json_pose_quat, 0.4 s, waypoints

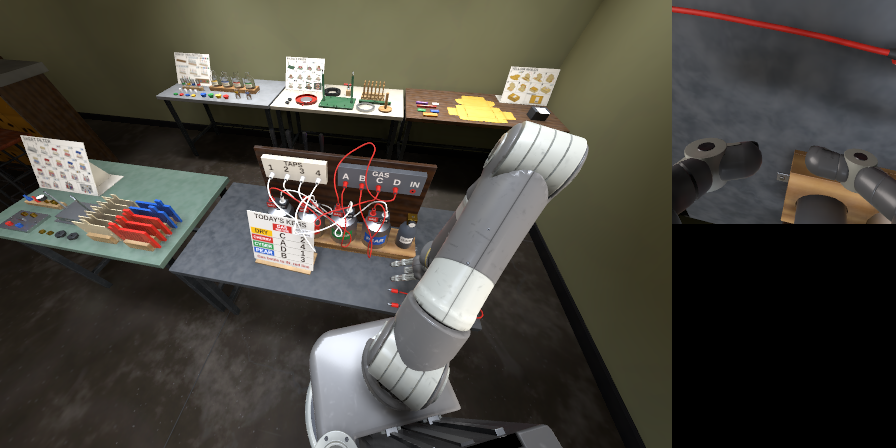R 374 -303 869, 24 -25 -94, 32 93 -17, 30, tips 0 -28 158, 30 125 157, 0 26 160, -30 125 157. Base. Camera 16 142 1728, 62 -12 -77, -19 -98 0
{"arm": {"position": [0.374, -0.303, 0.869], "rotation": [0.137, 0.150, 0.973, -0.108], "gripper": 0.030, "thumb": [0.000, -0.028, 0.158], "index": [0.030, 0.125, 0.157], "middle": [0.000, 0.026, 0.160], "ring": [-0.030, 0.125, 0.157]}, "base": [0.000, 0.000, 0.000]}

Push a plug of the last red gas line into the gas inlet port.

{"arm": {"position": [0.372, -0.283, 0.847], "rotation": [0.116, 0.396, 0.903, -0.120], "middle": [0.000, 0.025, 0.159]}}
